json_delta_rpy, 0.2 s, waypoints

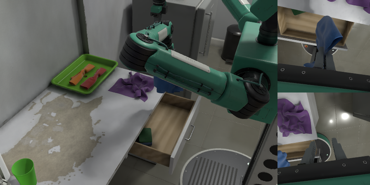R 586 -269 1041, -1 -1 -100, -1 -100 1, 40. L 430 8 959, -17 0 -99, 0 -100 0, 3. Base. Camera 123 1059 1692, 31 -72 -62, -92 -40 1

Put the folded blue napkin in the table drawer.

{"right": {"position": {"x": 0.1, "y": -1.1, "z": -0.4}}, "left": {"position": {"x": -13.1, "y": -35.9, "z": -18.7}, "rotation": {"roll": 0.1, "pitch": -0.9, "yaw": 0.0}, "grip": 0.03}}
